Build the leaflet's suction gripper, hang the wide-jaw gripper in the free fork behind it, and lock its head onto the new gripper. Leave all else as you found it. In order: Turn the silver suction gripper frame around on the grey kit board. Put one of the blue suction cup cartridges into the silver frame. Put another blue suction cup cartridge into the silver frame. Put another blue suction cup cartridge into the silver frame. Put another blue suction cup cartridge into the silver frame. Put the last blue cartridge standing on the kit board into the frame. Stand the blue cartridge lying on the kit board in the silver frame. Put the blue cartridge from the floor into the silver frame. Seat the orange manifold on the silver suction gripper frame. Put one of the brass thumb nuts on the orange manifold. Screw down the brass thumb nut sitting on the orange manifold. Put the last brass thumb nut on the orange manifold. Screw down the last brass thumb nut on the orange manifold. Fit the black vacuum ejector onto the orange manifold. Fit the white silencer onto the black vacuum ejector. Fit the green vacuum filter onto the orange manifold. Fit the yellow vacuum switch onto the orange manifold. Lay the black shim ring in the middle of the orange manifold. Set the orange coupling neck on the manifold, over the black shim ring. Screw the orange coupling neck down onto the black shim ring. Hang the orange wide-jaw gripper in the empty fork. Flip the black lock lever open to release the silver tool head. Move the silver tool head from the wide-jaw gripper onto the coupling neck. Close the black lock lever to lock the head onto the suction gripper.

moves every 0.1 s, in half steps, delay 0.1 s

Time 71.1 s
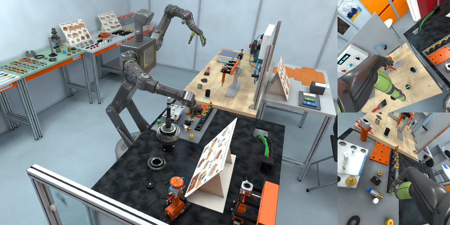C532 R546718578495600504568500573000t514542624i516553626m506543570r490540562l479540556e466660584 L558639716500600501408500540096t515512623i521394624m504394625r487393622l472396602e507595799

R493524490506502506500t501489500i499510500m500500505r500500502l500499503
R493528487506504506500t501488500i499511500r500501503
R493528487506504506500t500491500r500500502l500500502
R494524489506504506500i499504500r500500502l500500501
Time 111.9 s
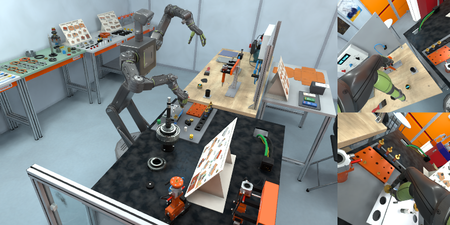C532 R532724626500600500594500467000t514540623i517553624m507544566r490542559l479541553e456662580 L558639717500600501408500540096t515512623i521394624m504394625r487393622l472396602e507595799

Rt501499500i500501500m500500501r500499501l500500501
Rt501494501i499507501m500498504r500500503l500500503
Rt501490502i499511501m500498505r500499506l500499503
Rt501490502i499511501m500499504r500499505
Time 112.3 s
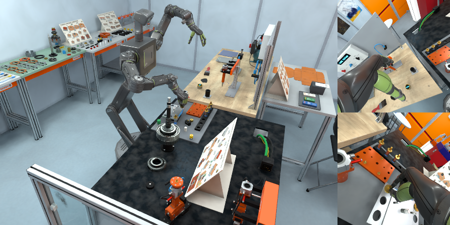C532 R532724627500600500594500467000t515537623i516556625m507543569r490542561l479540555e456662580 L558639717500600501408500540096t515512623i521394624m504394625r487393622l472396602e507595799

Rt500494501r500498503l500500502
Ri499502500m500500502r500500502l500500502
Rm499500502r500500501
Rm499501502l500500502
hold
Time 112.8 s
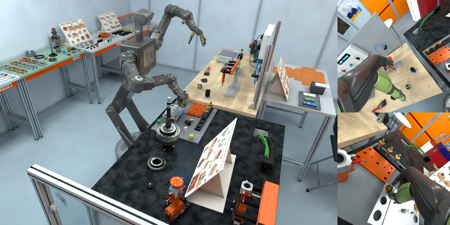C532 R532724627500600500594500467009t515529625i515565625m507542573r490540566l478540558e456662580 L558639717500600501408500540096t515512623i521394624m504394625r487393622l472396602e507595799

R500494500m500501501l501500501
R500480500
R506464500
R531454495500498500500l500499500
R562452490500496500500
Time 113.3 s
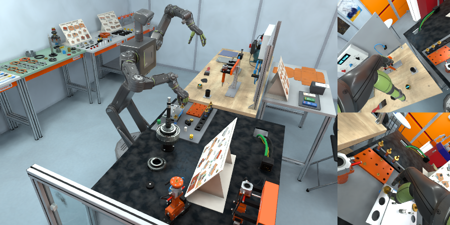C532 R533721627500600500594500467010t515529625i515564625m506543574r490540566l479540559e456661580 L558639717500600501408500540096t515512623i521394624m504394625r487393622l472396602e507595799

R586460486500496500500e548480518
R595472483499496499500e559480526
R599482482499496499500
R599490482500494500500
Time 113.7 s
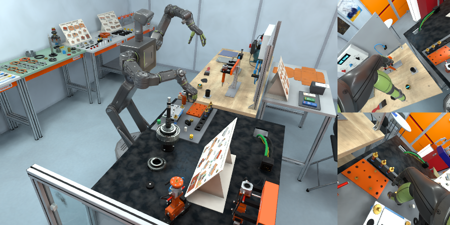C532 R550713623500600500595500470010t515529625i515564625m506543574r490540566l479539559e465656583 L558639717500600501408500540096t515512623i521394624m504394625r487393622l472396602e507595799

R596496482
R589506483499496499500
R561518488
R531526495500498497500
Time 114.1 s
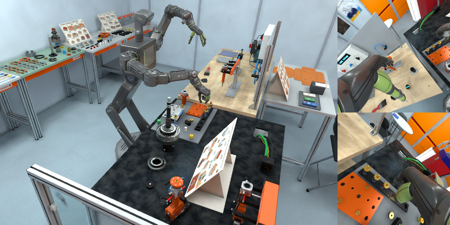C532 R569712620499600500596501473010t515529625i515564625m506543574r490540566l479539559e479657591 L558639717500600501408500540096t515512623i521394624m504394625r487393622l472396602e507595799

R509520497
hold
hold
hold
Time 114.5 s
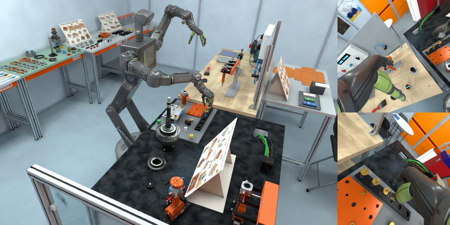C532 R575716619500600500597500474010t515529625i515564625m506543574r490540566l479539559e481659593 L558639717500600501408500540096t515512623i521394624m504394625r487393622l472396602e507595799

hold
R500520494e503502503
R499538490499500499500e504514504
R497540491
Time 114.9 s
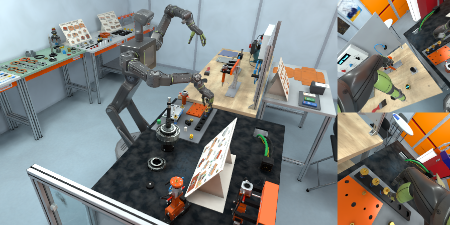C532 R575716619500600500597500474010t515529625i515564625m506543574r490540566l479539559e481659594 L558639717500600500408500540096t515512623i521394624m504394625r487393622l472396602e507595799

R497530497
R497516500
hold
hold
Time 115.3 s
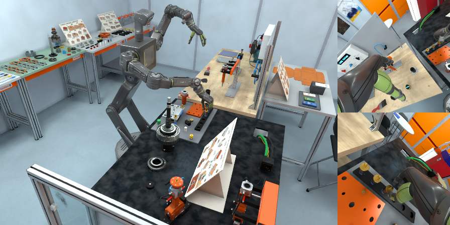C532 R575725617500600500597500474010t515529625i515564625m506543574r490540566l479539559e481663594 L558639717500600501408500540096t515512623i521394624m504394625r487393622l472396602e507595799

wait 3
Rt500506500i500496500
R499496501
Rt500506500i500495500
Rt500506500i501495500
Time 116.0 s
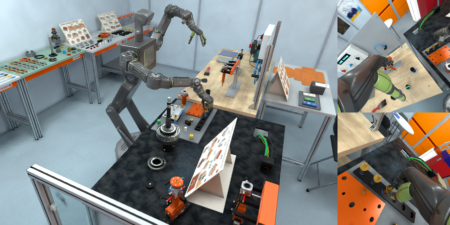C532 R575725617500600499597500474005t515533625i515562625m506543574r490540566l479539559e481663594 L558639717500600501408500540096t515512623i521394624m504394625r487393622l472396602e507595799

Rt500505500i501495500
Ri501495500
Rt500504498i500496498
Rt501509497i501492497m500500497r500500497l500501498
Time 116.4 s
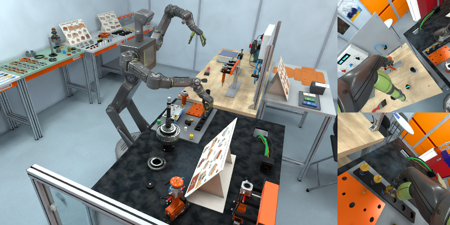C532 R576725617500600499597500474000t515536625i516558626m506543574r490540566l479539559e481663594 L558639717500600501408500540096t515512623i521394624m504394625r487393622l472396602e507595799

Rt501510496l501500497
Rt501510497i501492498m500500497r500500497l501501497
Ri501491497m500500497r500500497l501501498
R497498500m500500497r500500497l500500498
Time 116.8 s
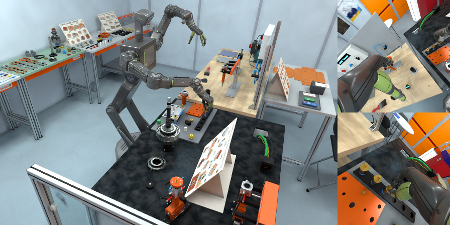C532 R576725617500600499597500474000t515538624i516558626m506544572r490540563l479539557e481663594 L558639717500600501408500540096t515512623i521394624m504394625r487393622l472396602e507595799

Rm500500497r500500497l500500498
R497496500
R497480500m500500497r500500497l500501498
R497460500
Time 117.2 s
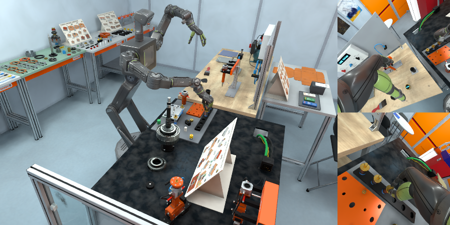C532 R575725617500600499597500474000t515537625i516557625m506544568r491540560l479540554e481663594 L558639717500600501408500540096t515512623i521394624m504394625r487393622l472396602e507595799

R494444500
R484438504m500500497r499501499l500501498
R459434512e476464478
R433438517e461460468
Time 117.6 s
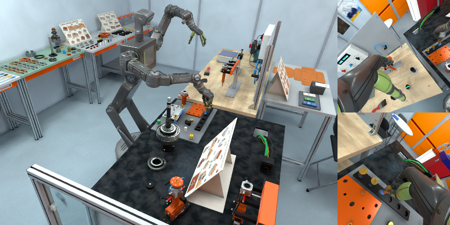C532 R575716617501600499597499474000t515537625i516557625m506544566r491540558l479541553e480658592 L558639717500600501408500540096t515512623i521394624m504394625r487393622l472396602e507595799

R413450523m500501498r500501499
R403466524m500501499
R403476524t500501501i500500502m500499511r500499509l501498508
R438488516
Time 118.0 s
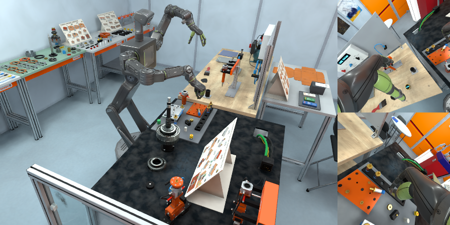C532 R560705622501600499597499474000t515542623i517553624m506545563r490541557l478542551e469652585 L558639717500600500408500540096t515512623i521394624m504394625r487393622l472396602e507595799

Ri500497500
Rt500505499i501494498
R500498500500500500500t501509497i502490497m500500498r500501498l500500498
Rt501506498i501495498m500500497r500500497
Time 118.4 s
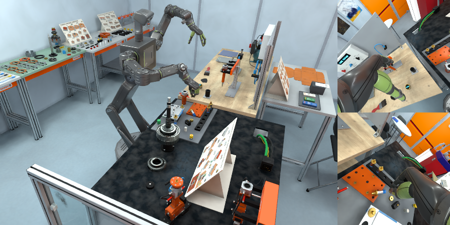C532 R550703624501600499597499474000t515541625i516553626m506543574r490540566l479539559e465652583 L558639717500600501408500540096t515512623i521394624m504394625r487393622l472396602e507595799

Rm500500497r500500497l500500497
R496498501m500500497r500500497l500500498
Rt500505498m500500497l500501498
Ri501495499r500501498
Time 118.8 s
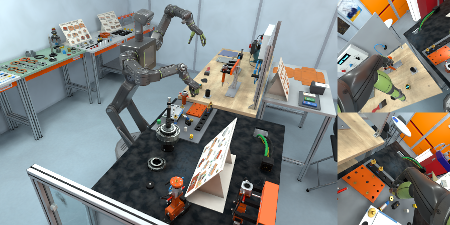C532 R550702624501600499597499474000t515542624i517553626m506543570r490540562l479540556e465652583 L558639717500600501408500540096t515512623i521394624m504394625r487393622l472396602e507595799

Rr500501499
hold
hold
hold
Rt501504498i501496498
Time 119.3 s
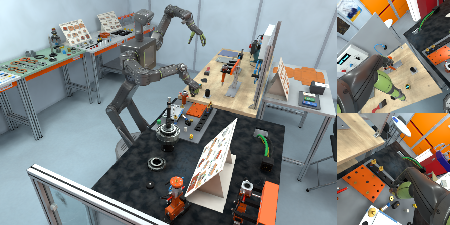C532 R550703624501600499597499474000t515542624i517553626m506543568r490541560l478540555e465652583 L558639717500600501408500540096t515512623i521394624m504394625r487393622l472396602e507595799

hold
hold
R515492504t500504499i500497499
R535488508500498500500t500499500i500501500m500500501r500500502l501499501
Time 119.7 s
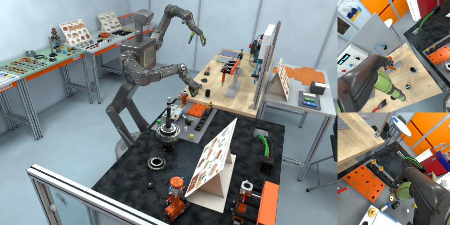C532 R550703624501600499597499474000t515541624i518553625m506543568r490541560l478540555e465652583 L558639717500600501408500540096t515512623i521394624m504394625r487393622l472396602e507595799

R561494514500496500500t500491500i499508500m500500504r500499503l500500502
R579504518500496500500t500487500i498512500m500500506r500498504l500500503
R587516521500494500500r500499503
R586526520500494500500r500500502l500500502
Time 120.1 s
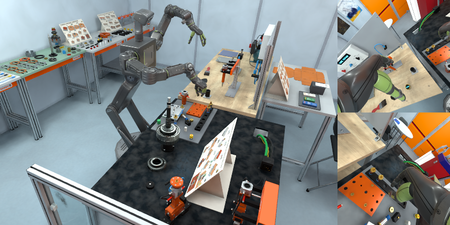C532 R565702627500600499597500477005t515532624i516562625m506543573r490540564l478540557e475652588 L558639717500600501408500540096t515512623i521394624m504394625r487393622l472396602e507595799

R575542517500496500500e556518549
R561550514500496497500r500500501l500499501
R534550509r500500501
R510540502t500501500
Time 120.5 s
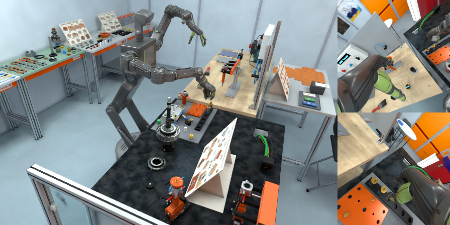C532 R580712631500600500598500480011t515528624i515565626m506543574r490540566l478540559e487656598 L558639717500600501408500540096t515512623i521394624m504394625r487393622l472396602e507595799

R500522497500500500500l501500501
hold
R497498500
hold
hold
